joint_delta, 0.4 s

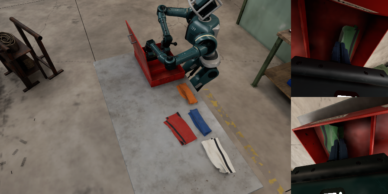R joints 98 5 -108 109 90 -92 83, 343 -28 61, 12 -35 -93, -31 88 -37, 2. L joints 82 29 -90 95 85 -65 -96, 492 25 62, 12 -35 -93, 30 -88 37, 2. Torso joints 339. Base. Camera 490 1514 1319, 2 -62 -78, -100 1 -3

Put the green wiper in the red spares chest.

R480436473456491479523502 L460550504534479564480498 B500500500
